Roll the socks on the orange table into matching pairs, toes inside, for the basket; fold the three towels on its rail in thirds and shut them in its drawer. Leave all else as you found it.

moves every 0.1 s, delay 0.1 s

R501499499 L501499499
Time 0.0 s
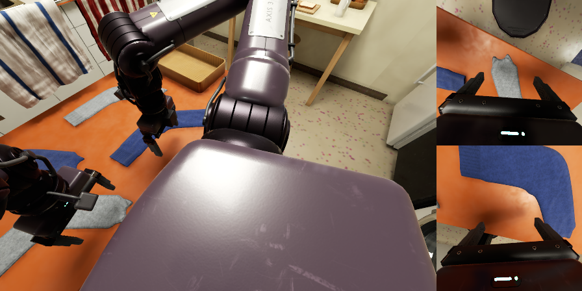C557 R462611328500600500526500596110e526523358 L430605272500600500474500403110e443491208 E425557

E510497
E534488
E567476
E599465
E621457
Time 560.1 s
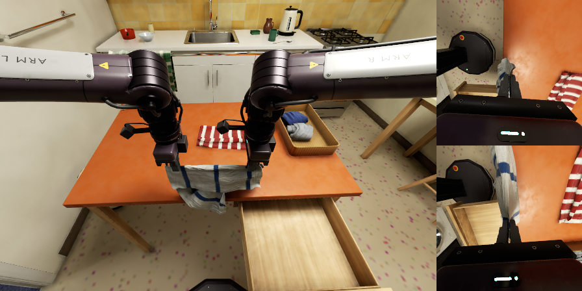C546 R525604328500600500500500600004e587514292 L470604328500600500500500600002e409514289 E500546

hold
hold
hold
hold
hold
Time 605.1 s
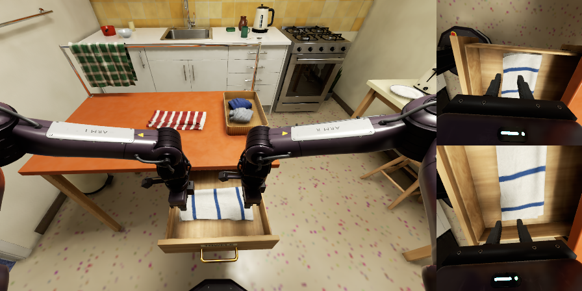C546 R526645323500600500497500600038e589544302 L471644322500600500497500600035e408544300 E500546

R499478520e495487500 L500477520501500500505
R499480521e494491501 L500480521
R500483520e492493502 L499483520
R500490512 L500490512
R500496503500500500503 L500496503
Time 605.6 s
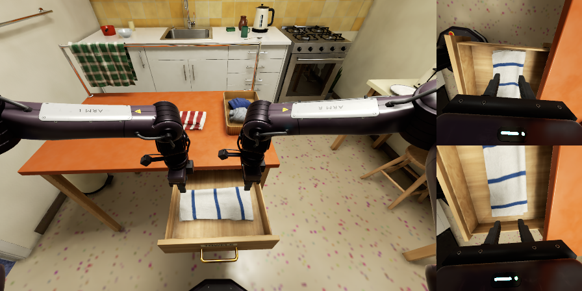C546 R526634334500600500497500600038e587537302 L470633333500600501497499600040e409538300 E500546

R500499499
hold
L500500499
hold
hold
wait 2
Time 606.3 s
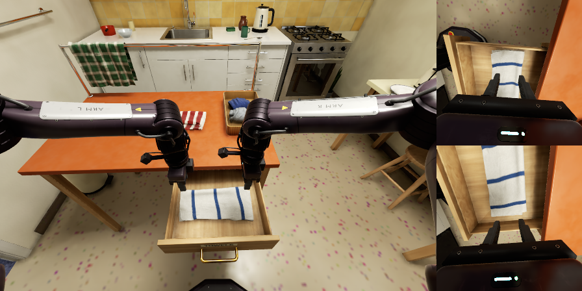C546 R526634335500600500497500600041e587536302 L470633333500600501497499600040e409538300 E500546

hold
hold
R500500500
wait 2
R500499499
hold
R500495504 L500496505499500500500
R500489515 L500491516
R499485524 L500487525499500501500
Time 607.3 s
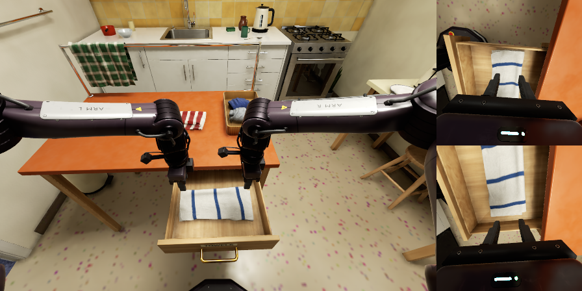C546 R526633336500600500497500600041e586536302 L470633334500600500497500600040e410537300 E500546

R499485528 L499486529
R499486530500500500503 L499487530500500500503e519490506
R499488531 L499488531e523485505
R499489533 L499488533e525489506
R499490535 L499489536
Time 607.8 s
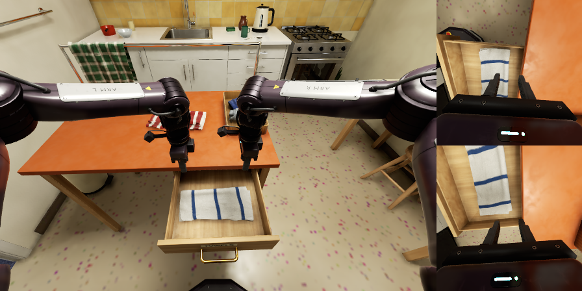C546 R525626352500600500497500600041e578533304 L470626350500600499497501600040e419532302 E500546

R499492537501501500504 L499492538
R499494538 L499495538
R500495529 L499496529
R500497513 L500497513
R500498501
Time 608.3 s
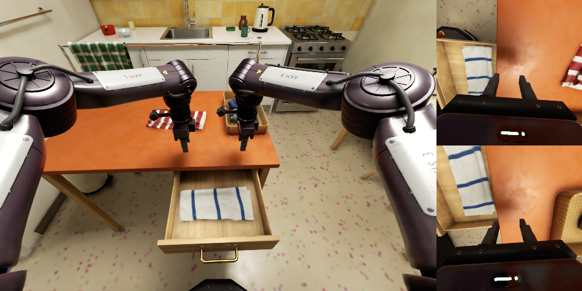C546 R525622371500600500498500600045e562535307 L470623369500600499497501600043e434533306 E500546

L500498497
hold
hold
hold
R501501499
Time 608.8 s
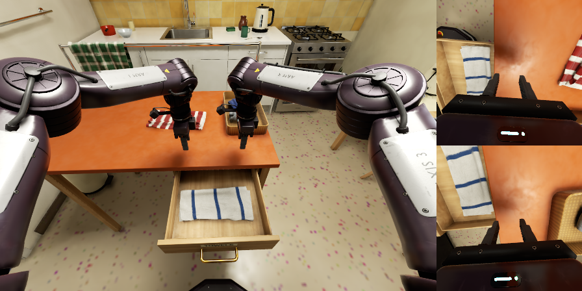C546 R525622372500600500498500600045e561535308 L469622371500600499497501600043e435533307 E500546

R501500498
hold
hold
hold
B501501500
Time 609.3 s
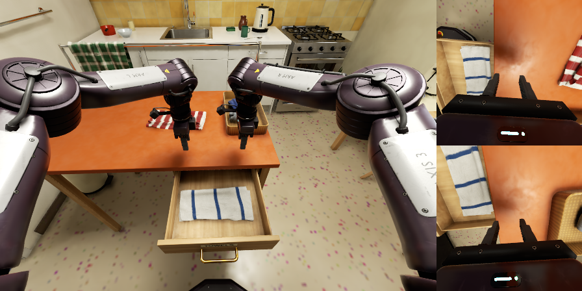C546 R525622372500600500498500600045e561536308 L469622371500600499497501600043e435533307 E500546

B505505500
B511510500
B517516500
B522521500
B526526500
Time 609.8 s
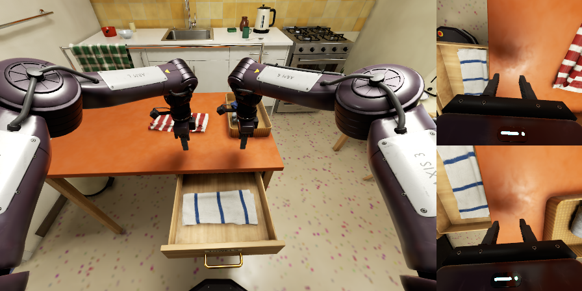C546 R525622373499600500498500600045e561536307 L469622371499600499497500600043e435533306 E500546

B531530500
B535534500
B538537500
B540539500
B542541500
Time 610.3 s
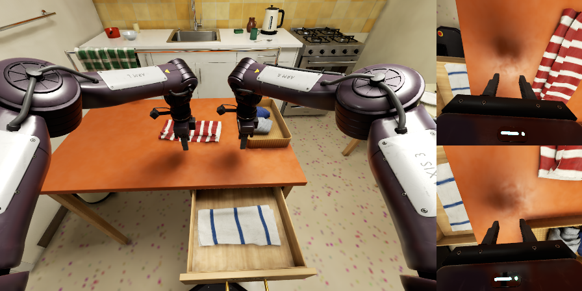C546 R525622372500600500498500600045e563536306 L469622371500600499497501600043e437533305 E500546

B543542500
B544543500
B544543500
B544542499
B542540499
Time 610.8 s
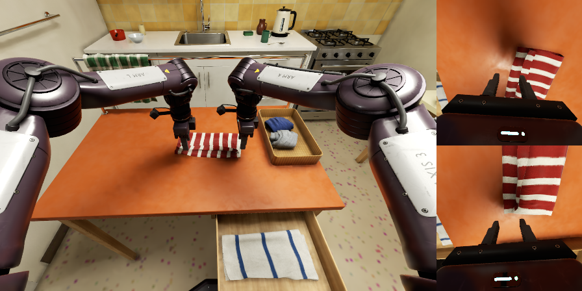C546 R525622372500600500498500600045e564536305 L469622371500600499497501600043e437533304 E500546

B540538500
B537536500
B533532500
B529529500
B525524500
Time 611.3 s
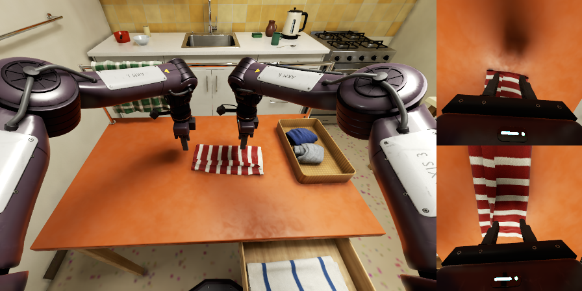C546 R525622372500600500498500600045e564535305 L470622370500600499497501600043e436533304 E500546

R502499497500500500500 B520519500
B515514500
B509509500
B504504500
hold
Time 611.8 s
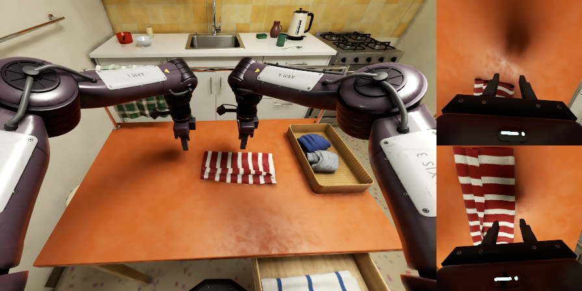C546 R525622372500600500498500600045e562535307 L470622370500600499497501600043e435533306 E500546

hold
hold
hold
hold
hold
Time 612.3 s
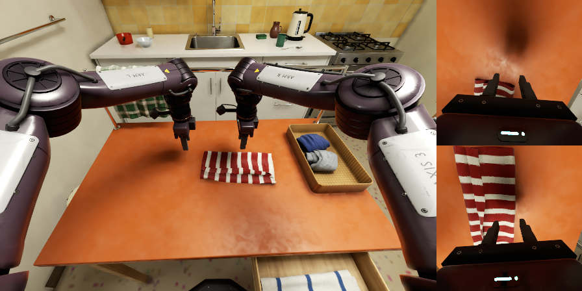C546 R525622372500600500498500600045e561536308 L469622371500600499497501600043e434533307 E500546

hold
hold
hold
R510502497500501500500 L511502499500501500503
R519505496499502500500 L521505499499502500500
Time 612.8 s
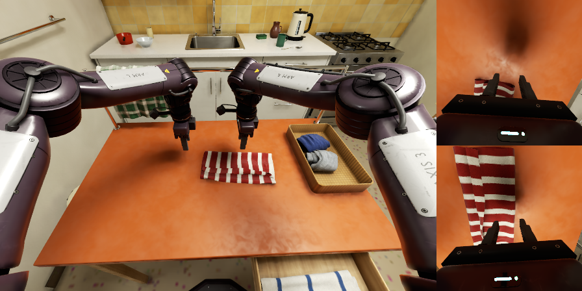C546 R525622372500600500498500600045e561536308 L470622371500600499497501600043e435533307 E500546

R524507496498502500500 L526506499499502500500
R524507495498502500503 L526506500499502500500
R522506495 L525506499499502500500
R521505495499501500500 L523506499499502500500
R522506495499502500500 L523506499499502500500
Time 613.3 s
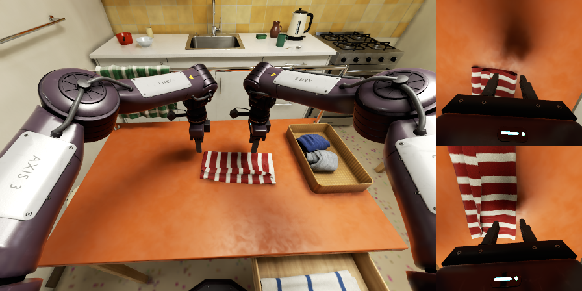C546 R537626370500600497501503600045e569537307 L484626371500600497501503600046e447537308 E500546

R522506496499502500500 L523507499499502500500
R522506496498502500500 L524506499
R520505496498502500500 L522505498499501499500e533514494
R512503496 L513503498
L503500497500501500500
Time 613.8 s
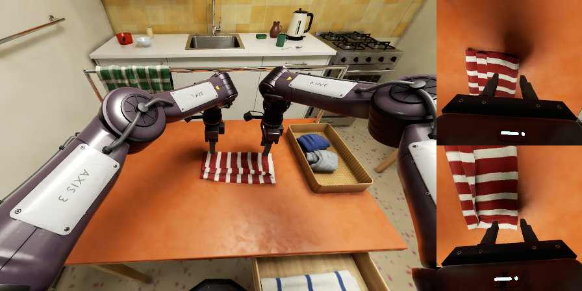C546 R549629369499600494505506600048e576538306 L496629372500600494504506600046e464544307 E500546

hold
hold
L497500497
hold
hold
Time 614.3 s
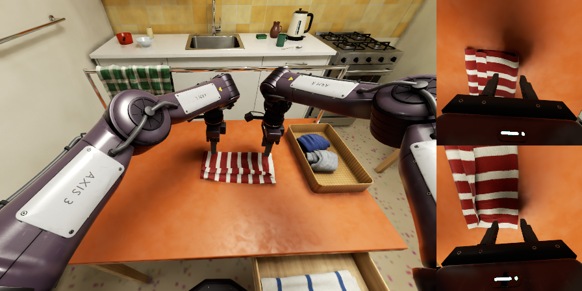C546 R549629369500600494505506600048e577539306 L497629372500600495505505600046e466544306 E500546

R499498498
hold
hold
hold
R499505499 L497505497501500500503
R500512499501500499503 L496511497
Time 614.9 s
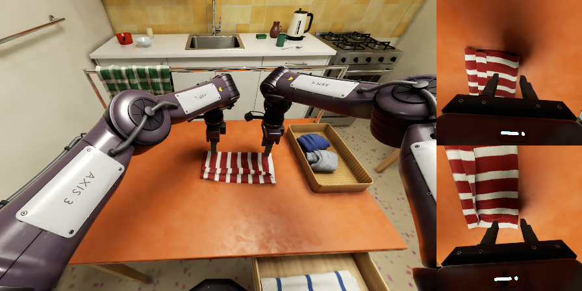C546 R549629369499600494505506600048e577538306 L497629372500600495505505600046e466545306 E500546

R500515500 L496514498
R500514500 L496514499500500500505
R500513500 L497514497
R500512499 L497512497
R500507499 L497507497
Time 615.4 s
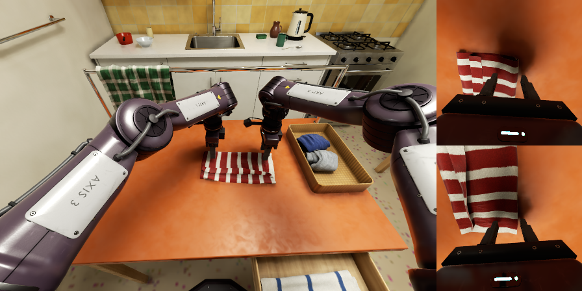C546 R549637370500600495505505600051e576543307 L496637372499600495505505600051e466549306 E500546

hold
hold
hold
hold
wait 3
L497499495
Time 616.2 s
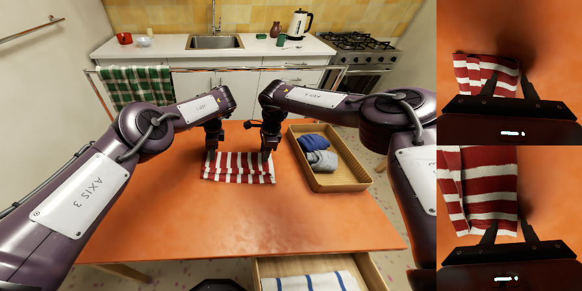C546 R549639370500600495505505600051e575544307 L495639373500600495505505600051e466550306 E500546

L496499494
hold
hold
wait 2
R500500498 L498500497
R499502498 L498502496
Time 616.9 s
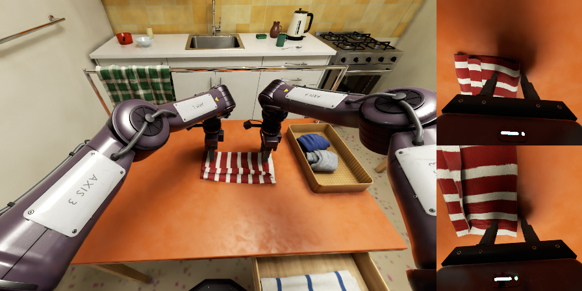C546 R549639370500600495505505600051e575544307 L495639372500600495505505600051e464549307 E500546

R499503498 L498504496
R499502498 L498504497
R500502498 L498504497
R500503498 L499504496
R499503498 L498504496
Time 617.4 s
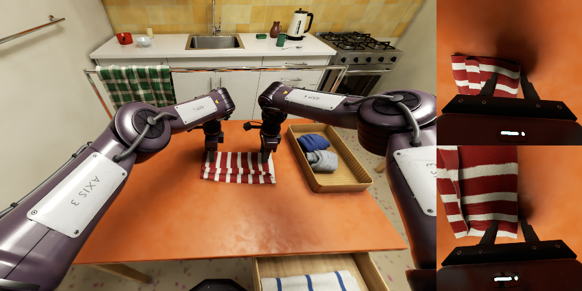C546 R549641370500600495505505600051e575545307 L495641372500600495505505600051e465551307 E500546

R499503498500500500495 L498503496500499500495
R499504498 L498504496
hold
hold
hold
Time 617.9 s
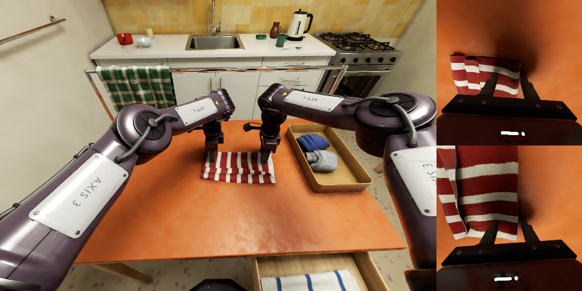C546 R549642370500600495505505600049e575546308 L495642373500600496505504600048e465552308 E500546

L498503496499500500497
hold
L498503497500500500500
R500503498500500500495 L498503496500500500495
hold
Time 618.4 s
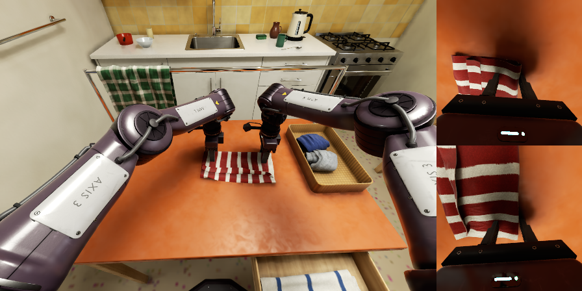C546 R549642370500600495505505600042e575546308 L495642372500600495505505600040e465552308 E500546

R500503497500500500492 L498503495500500500495
R500503496 L498503494
R499503496501500500496 L498503495500500500495
R499503495 L498503494
R500503495500500500494 L498504494500500500495
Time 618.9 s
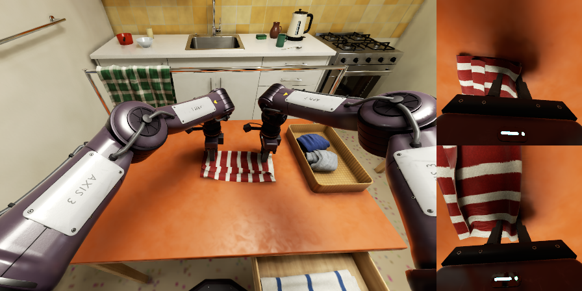C546 R549642369500600495505505600030e576546308 L495642371500600495504505600029e463551308 E500546

R499503494 L498503494
R499503495500500500495 L498503495500500500494
R500503495 L498503494
R500503495500500500495 L498504495500500500495
R500503495 L498503494
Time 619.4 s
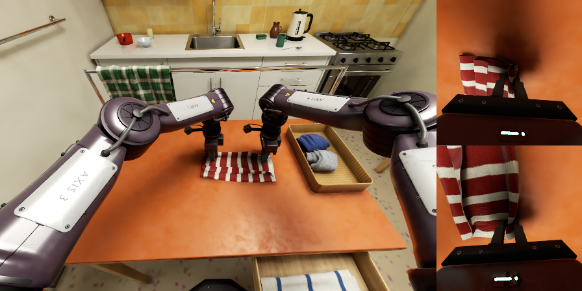C546 R549641368500600495505505600015e578545307 L495641369500600495504505600015e460549309 E500546

R499503495500500500494 L498503495500500500495
R499503495 L498503494
R500503495 L498504494500500500494
R500503494 L498504494500500500495
R500503494500500500494 L498504495
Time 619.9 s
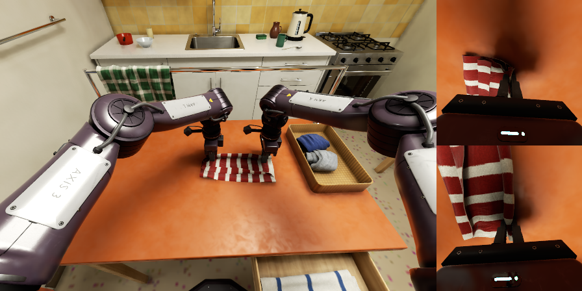C546 R549641366500600496505504600011e579545306 L495641368500600495504505600005e458548309 E500546

R500503495500500500494 L498504494
R500503495499500500495 L498504494
R500503495499500499495 L498504494500500500490
R500503495
R500503496500500500500
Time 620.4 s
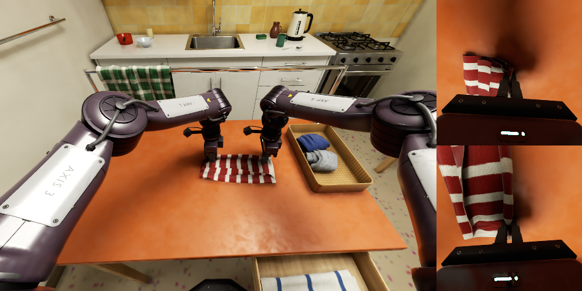C546 R549641365501600495505505600008e581545306 L495641367501600496504504600005e455547309 E500546

L498504496499500501500
hold
hold
L498503497
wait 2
R500500497 L499500497501500500500
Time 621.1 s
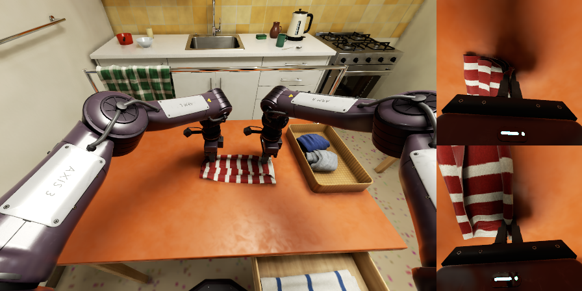C546 R549641364500600495505504600008e581544306 L495641366500600495504505600004e455547309 E500546

R500496497501499500500 L499496497
R499492498502499500500 L498492497502500500500
R499489498503499500500 L498489496502499500500
R499488497 L498488496502499500500
R499486497502499500500 L498487496
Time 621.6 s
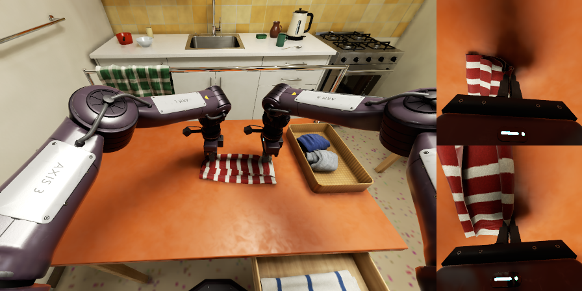C546 R549639364500600498504502600004e584542304 L495638365500600498504502600004e452544309 E500546

R499485496 L498486496501500500500
R499484495500500500490 L498485494
R498482494 L497482493500499500500
R496481492500499500500 L496480491
R495479490 L495479489500499500500
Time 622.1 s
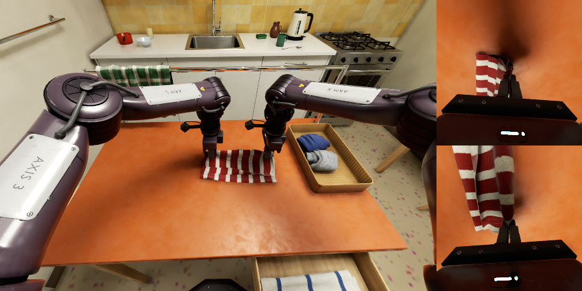C546 R549630362500600500503500600003e587538302 L494631363500600500503500600004e447539308 E500546

R495478489e498484497 L495479488
R495478488e497480496 L494479488e492483496
R495479488e498484496 L494479487e493479494
R495480488e498485495 L494479486500499500500e492483494
R494481488500499500500e497484495 L494481486e490488495
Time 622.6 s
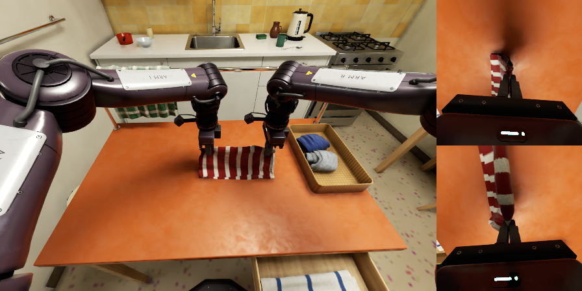C546 R546619357500600500502500600003e589530299 L492619358500600500503500600004e441529306 E500546

R492481487e497486496 L492482486e491486494
R491482486e498490496 L490483486e491483492
R490483485e497488496 L489483484500499500500e488486492
R489484484499499500500e495485495 L488483483e485489492
R486484482e494486496 L486484482e485486490
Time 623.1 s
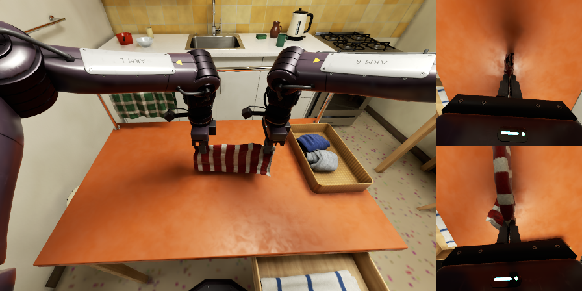C546 R542609350500600500501500600003e590521295 L487609350500600500501500600004e433520302 E500546

R485484482e494486495 L485485481e486484487
R484484481e493485494 L484485481500499500500e484486487
R485486481500499500500e494489496 L484486481
R491492488 L490491488
R497498496 L496497496
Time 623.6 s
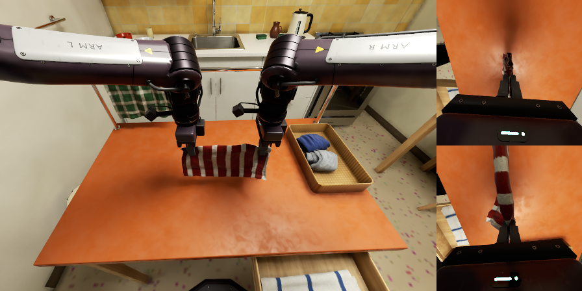C546 R535601341500600500500500600003e588513291 L480601341500600500500500600004e423512295 E500546

hold
hold
L500500498
hold
R500498498
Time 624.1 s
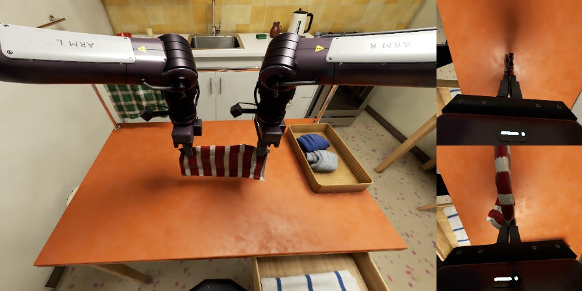C546 R534601340500600499499501600003e588513291 L479601340500600500500500600004e422512294 E500546

R500498498
hold
hold
hold
hold
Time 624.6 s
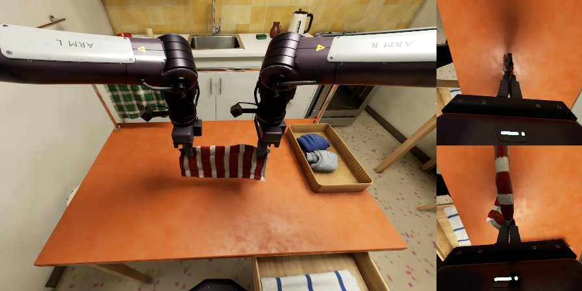C546 R534600340500600499499501600003e588513291 L479601340500600500500500600004e422512294 E500546

hold
hold
hold
hold
hold
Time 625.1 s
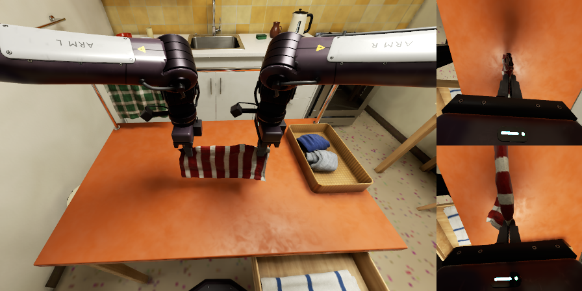C546 R534600340500600499499501600003e588513291 L479601340500600500500500600004e422512294 E500546

hold
hold
hold
hold
hold
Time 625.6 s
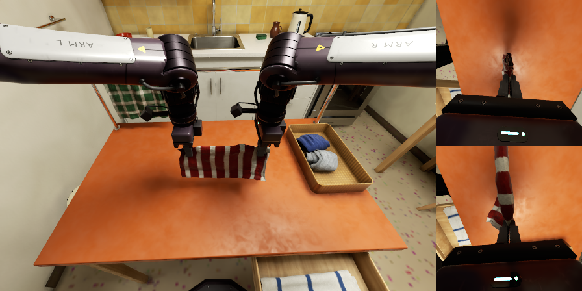C546 R534600340500600499499501600003e588513291 L479601340500600500500500600004e422512294 E500546

hold
hold
hold
hold
hold
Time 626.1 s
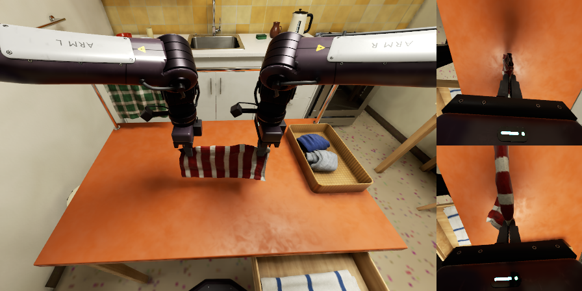C546 R534600340500600499499501600003e588513291 L479601340500600500500500600004e422512294 E500546

B497497500
B491492500
B484486500
B477480499
B471474499
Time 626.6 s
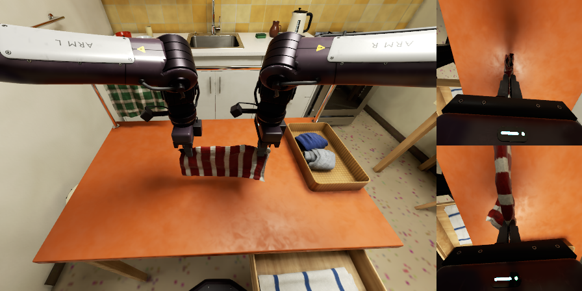C546 R534601339500600499499501600003e589513289 L479601339500600499500501600004e423512293 E500546

B465468499
B460464499
B456461498
B454458498
B452456499
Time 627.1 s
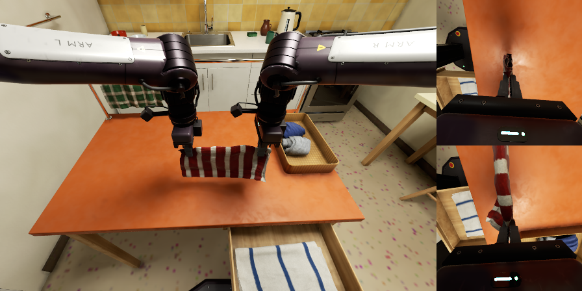C546 R534600339500600499499501600003e588513290 L479601339500600500500500600004e422512294 E500546

B450455499
B450456498
B451456498
B453458498
R499500500 B456461499
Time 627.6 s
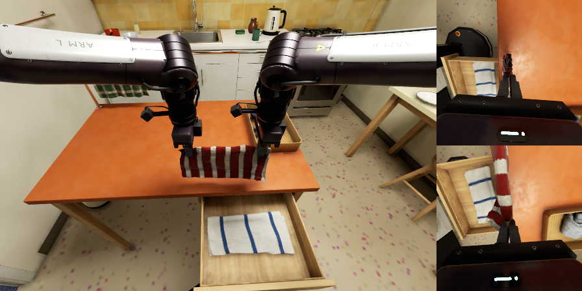C546 R534600340500600499499501600003e588513291 L479601340500600500500500600004e421512295 E500546

B461465499
B465468499
B470473499
B477479499
B484485499
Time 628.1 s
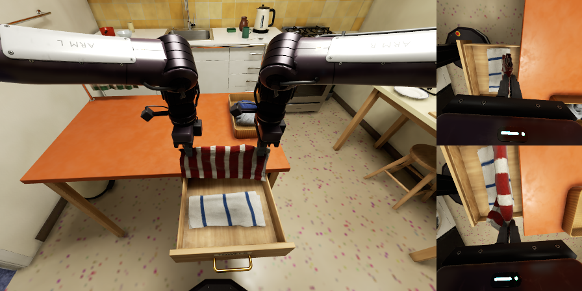C546 R534601340500600499499501600003e587513292 L478601340500600500500500600004e421512295 E500546

B490491500
hold
hold
hold
hold
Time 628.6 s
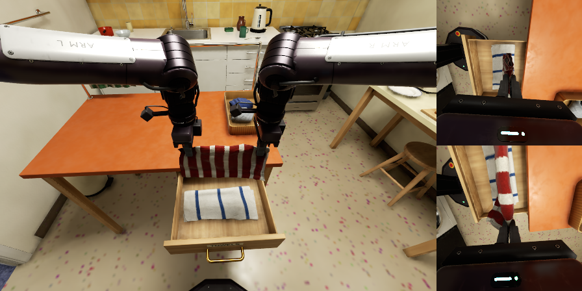C546 R533601340500600499499501600003e587513292 L478601340500600500500500600004e422512295 E500546

hold
hold
hold
hold
hold
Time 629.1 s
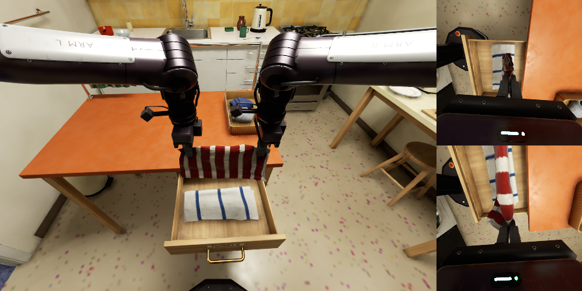C546 R534600340500600500499500600003e588513291 L479601340500600500500500600004e422512294 E500546

hold
hold
hold
hold
hold
